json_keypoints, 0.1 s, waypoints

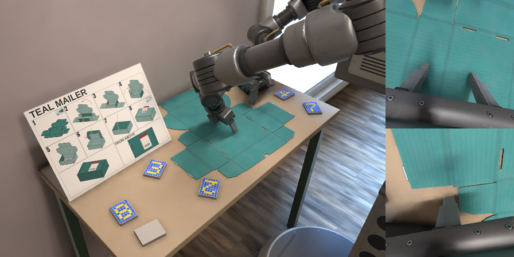R 517 -150 17, 0 0 -100, 6 100 0, 0. L 508 49 18, -7 -47 -88, -99 15 0, 80. Camera -101 973 875, 50 -60 -62, -76 -65 0
{"right": {"points": [517.1, -149.4, 136.6, 516.3, -159.6, 16.7, 517.4, -139.6, 16.6]}, "left": {"points": [516.8, 105.7, 123.3, 458.9, 56.5, 17.9, 557.5, 41.6, 17.9]}}

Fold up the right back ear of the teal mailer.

{"right": {"points": [519.3, -141.7, 130.2, 518.9, -151.9, 10.3, 520.0, -131.8, 10.2]}, "left": {"points": [516.9, 104.8, 113.8, 458.8, 56.2, 8.2, 557.7, 41.4, 7.8]}}
